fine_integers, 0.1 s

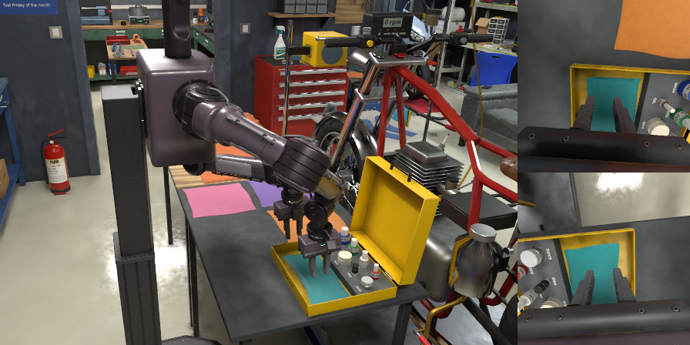R 377 -300 102, 8 -1 -100, -100 2 -8, 29. L 381 -96 102, 9 0 -100, 100 -2 9, 28. Base. Camera -141 -1239 897, 30 86 -42, 95 -32 2
37664,-29980,10218,-21628,22020,-980,2886,38121,-9601,10213,21935,21606,940,2817,0,0,0

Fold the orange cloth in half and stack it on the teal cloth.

37860,-29870,10624,-21687,22080,-823,2886,38318,-9495,10642,22104,21583,805,3117,2,-3,0
